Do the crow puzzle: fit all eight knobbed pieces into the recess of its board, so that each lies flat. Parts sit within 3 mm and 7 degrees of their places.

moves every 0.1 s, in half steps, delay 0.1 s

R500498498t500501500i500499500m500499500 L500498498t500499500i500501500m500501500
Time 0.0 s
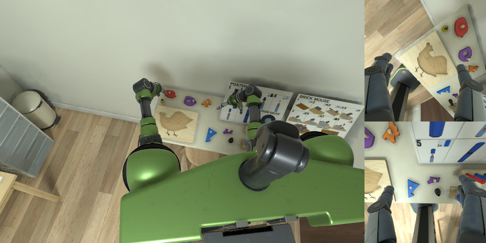C563 R585803434498600507599503490126t500425646i512574647m488574647e597742342 L466792442501600510576493564126t500575645i512426647m488426647e471735341

R513496494502500498500t500509500i500491500m500491500 L501484496501500504500t500491500i500509500m500509500
R534494489505502497500t500512500i500488500m500488500 L503464494504502513500t500488500i500512500m500512500
R566492482507504495500t500511500i500489500m500489500 L505436493508504524500t500489500i500511500m500511500
R593488477511506494500t500510499i500490499m500490499 L506410491513508534500t500489500i500511500m500511500
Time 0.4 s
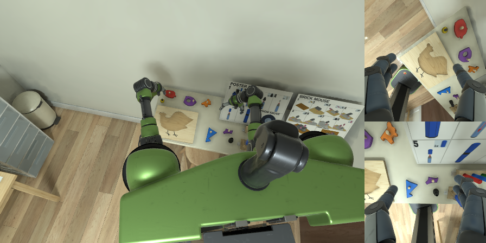C563 R588802434499600509599502490112t500435646i512563647m488563647e597743341 L466789442497599511577495564112t500565646i512436647m488436647e472735340

R614486470513506492500t500511500i500489500m500489500 L508392489514508541500t500489500i500511500m500511500
R627486468514508490500t500511500i500489500m500489500 L508386489515508543500t500489500i500511500m500511500
R633486467514508488500t500512500i500488500m500488500 L506384489515508543500t500489500i500511500m500511500
R633486467514508486500t500511500i500489500m500489500 L506384489517508543500t500489500i500511500m500511500
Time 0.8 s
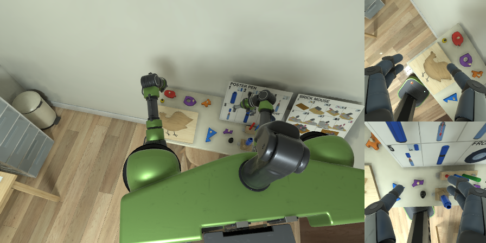C563 R608800429504599516599498486086t500448646i512551647m488551647e602746334 L467771441475595521580508560087t500552646i512449647m488449647e477739336

R633484469514508486500t500511500i500489500m500489500 L504388490516508541500t500489500i500511500m500511500
R631486467514508486500t500511500i500488500m500488500 L504394490516508539500t500489500i500511500m500511500
R633484467514508488500t500512500i500488500m500488500 L504410490515506535500t500489500i500512500m500512500
R633484467514508488500t500511500i500489500m500489500 L504428490512504528500t500488500i500512500m500512500
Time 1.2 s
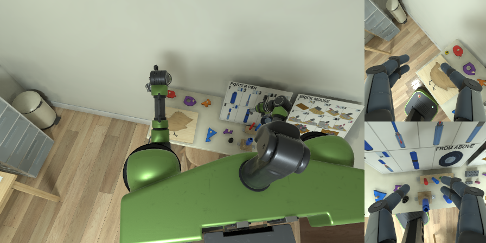C563 R631798424512596524598492481059t500461646i512537647m488537647e606747328 L467752440455583531579521557060t500539646i512462647m488462647e481740335

R633484467514508486500t500504499i500497499m500497499 L501452492507502519500t500496499i500503499m500503499
R631484467514508486500t500503500i500497500m500497500 L501474496t500493498i500506499m500506499
R631484467514508486500t500503499i500498499m500498499 Lt500498500i500501500m500501500
R631484467514508486500t500507499i500495499m500495499 Lt500495500i500504500m500504500
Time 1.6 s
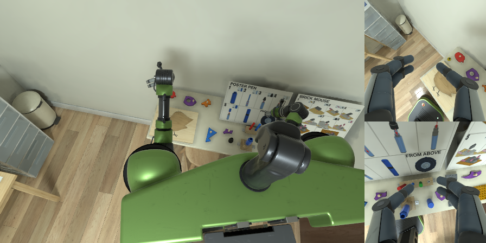C563 R654795419520593532596488476045t500469645i512530647m488530647e611748325 L468744439447577536577527557043t500530645i512470646m488470646e484740334

R633484467512508486500t500502500i500499500m500499500 Lt500501500i500499500m500499500
R633484467512508486500t500504500i500497500m500497500 Lt500497500i500503500m500503500
R633484467512508486500t500498501i500500501m500500501 Lt500501500i500501500m500501500
R631486467512508486500
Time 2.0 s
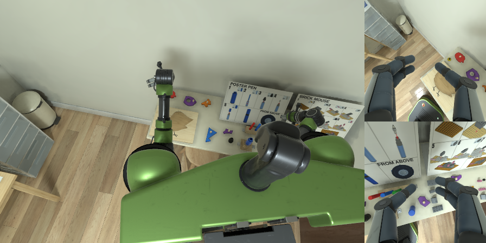C563 R677793413529588538594482470037t500473645i512527646m488527646e618746324 L468744440446577535577527557039t500528645i512472646m488472646e484740335

R633484469513508484500
R631484469513508484500
R631482467513508484500 L496498497
R631482467512508486500
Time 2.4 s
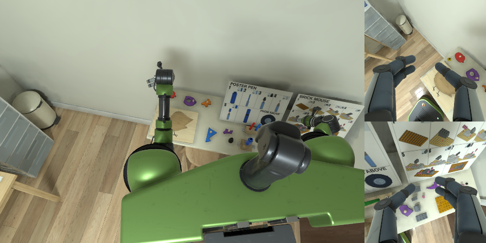C563 R700791408538582543591477464039t500471646i512528647m488528647e626743324 L468744440446577535577527557039t500529645i512473646m488473646e484740335

R623484467512508486500
R612486472510506487500
R591488476510506489500
R572488481508504491500
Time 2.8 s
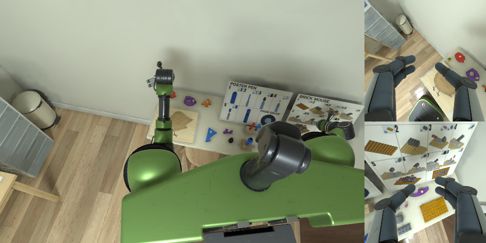C563 R722789404545576547587473459039t500471646i512528647m488528647e637738325 L468744439446577535577527557039t500529645i512473646m488473646e484740335

R547492485505504493500
R524494490
R507496495
hold
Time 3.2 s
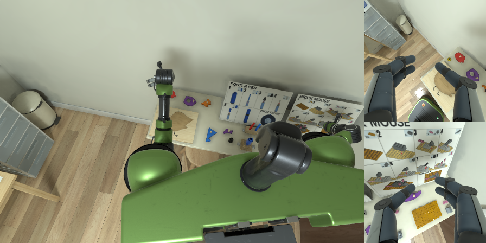C563 R730788401549573548585471457039t500471646i512528647m488528647e642735325 L468744440446577535577527557039t500529645i512473646m488473646e484740335

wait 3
R496496497 L497498495
hold
hold
R497496495
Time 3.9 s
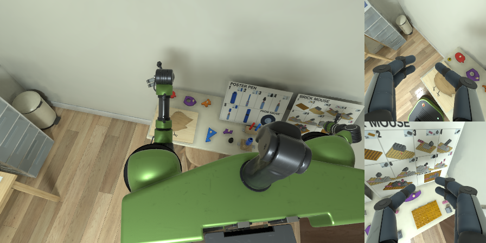C563 R730787401549573548585471457039t500471646i512528647m488528647e642735325 L467744439446577535577527557039t500529645i512473646m488473646e484740335

hold
L499498496
hold
R498498498 L499500496
R498504498e502504502 L498506498e500506500
R498514498e502514502 L498516498e500516502
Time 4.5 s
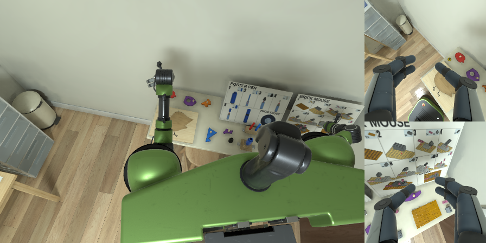C563 R730787401549573548585471457039t500471646i512528647m488528647e642735324 L468743439446577535577527557039t500529645i512473646m488473646e484740334

R496526497e502528502 L498528498e500530502
R498538500e502540502 L498540498e500542502
R498550500e502548502 L496552497e500550500
R498562498e504550503 L496564497e501556496
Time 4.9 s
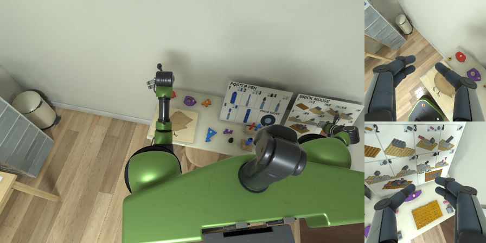C563 R730792401549573548585471457039t500471646i512528647m488528647e642739324 L468748439446577535577527557039t500529645i512473646m488473646e484744334

R498560498e502550502 L496560497e500554498
R498554498e502550502 L498554498e500552500
R498548498e502550502 L498550498e500552502
R496548497e502552502 L498550498e500552502
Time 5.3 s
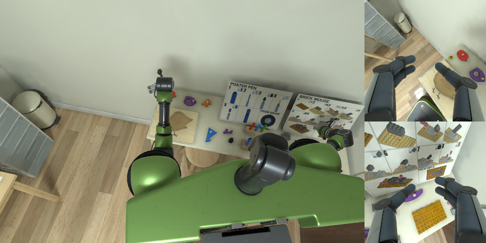C563 R730802401549573548585471457039t500471646i512528647m488528647e642748325 L467758439446577535577528557039t500529645i512473646m488473646e484753334

R496550497e502552502 L498552498e500552500
R498550498e502550502 L498550498e500552502
R498550498e502550502 L498552498e500552500
R498548498e502550502 L498550498e500552502
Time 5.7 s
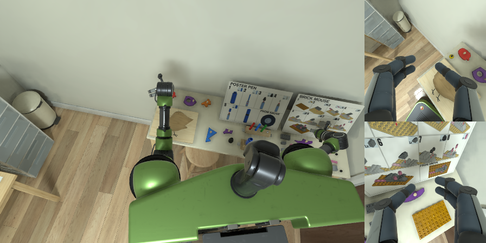C563 R730811401549573548585471457039t500471646i512528647m488528647e642757325 L467767439446577535577527557039t500529645i512473646m488473646e484762334

R498548498e502550502 L498550498e500552502
R498548498e502550502 L498550498e500552502
R498550498e502550502 L498550498e500552502
R498548498e502550502 L498550498e500552502
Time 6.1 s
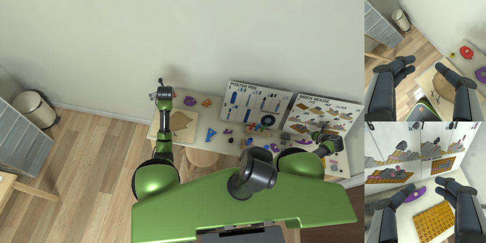C563 R730820401549573548585471457039t500471646i512528647m488528647e642766325 L468776439446577535577527557039t500529645i512473646m488473646e484771334

R498550498e502550502 L498550498e500552500
R498548498e502550502 L498550498e500552500
R498548498e502550502 L498550498e500552500
R498548498e502550502 L496552497e500552500
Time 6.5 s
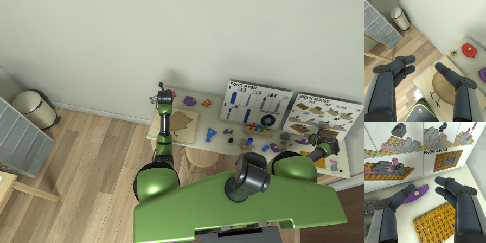C563 R730829401549573548585471457039t500471646i512528647m488528647e642775325 L468785439446577536577527557039t500529645i512473646m488473646e484780334

R498546498e502550502 L496548497e500550502
R498538498e502550502 L498540498e499548506
R498526498e500540502 L498526498e501538506
hold
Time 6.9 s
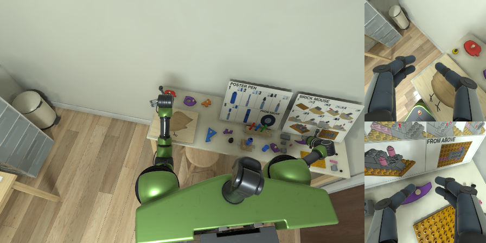C563 R730837401549573548585471457039t500471646i512528647m488528647e642784325 L467794439446577535577527557039t500529645i512473646m488473646e484789334

hold
hold
hold
R490512500500502500500t500506500i500495500m500495500
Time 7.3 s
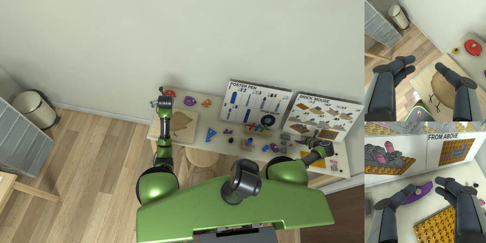C563 R730839401549573548585471457039t500471646i512528647m488528647e642787324 L467795439446577536577527557039t500529645i512473646m488473646e484792335

R483526503500504500500
R481534505500504500500t500506500i500495500m500495500
R487532504500504500500t500506500i500495500m500495500 L498500498
R492524501t500506500i500495500m500495500
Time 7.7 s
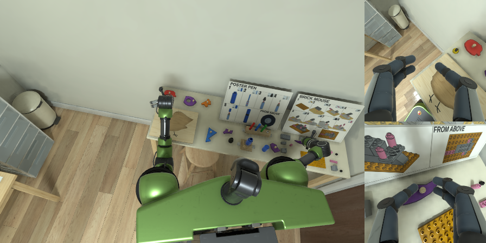C563 R728843402550573547585471455028t500477646i512523647m488523647e640788324 L467795439446577535577527557039t500529645i512473646m488473646e484792335

R496518499t500506500i500495500m500495500
R498510498t500506500i500495500m500495500
Rt500506500i500495500m500495500
R498500498t500505500i500495500m500495500
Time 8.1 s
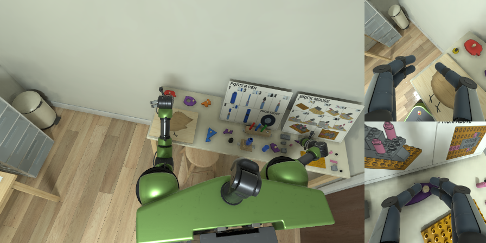C563 R727847402550573546584471454015t500485646i512517647m488517647e640788325 L467795439446577535577527557039t500529645i512473646m488473646e484792335

Ri500494500m500494500
Rt500502499i500498499m500498499
Rt500505497i500497498m500496498
Rt500506497i500497498m500496498
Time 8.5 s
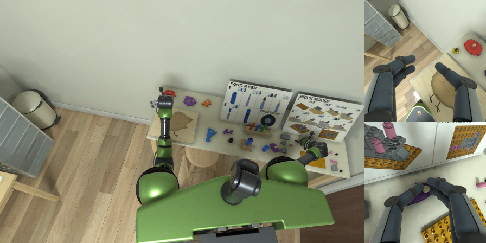C563 R727847402550573546584471454008t500488646i512512646m488514647e640788325 L467795439446577535577527557039t500529645i512473646m488473646e484792335

Rt500506498m500495498
R498492498m500494498
R498484498
R498474498i500499500m500493498
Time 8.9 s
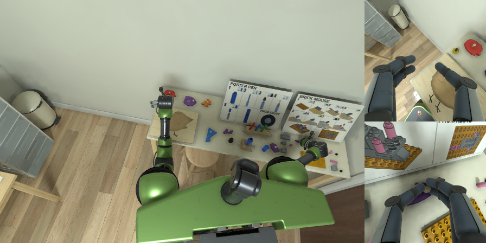C563 R727846402550573546584471454005t500490645i512509645m488514647e640788325 L467795439446577535577527557039t500529645i512473646m488473646e484792335

R498468498
R498466498i500499500
R498468498t500505498i500499500m500492497
R498478498
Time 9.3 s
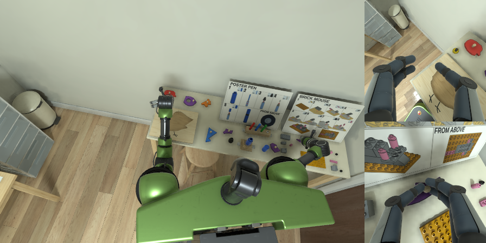C563 R727842402550573546584471454004t500490645i512509645m488514647e640789324 L467795439446577535577527557039t500529645i512473646m488473646e484792335

Ri500499500
hold
Rt500506498m500491497
hold
Ri500499500
R492488499m500490497
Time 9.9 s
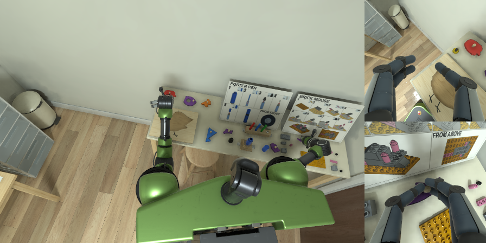C563 R727840402550573546584471454003t500491645i512508645m488514647e639789324 L467795439446577535577527557039t500529645i512473646m488473646e484792335

R480474499i500499499
R460454500
R439434500500498498500
R418422503
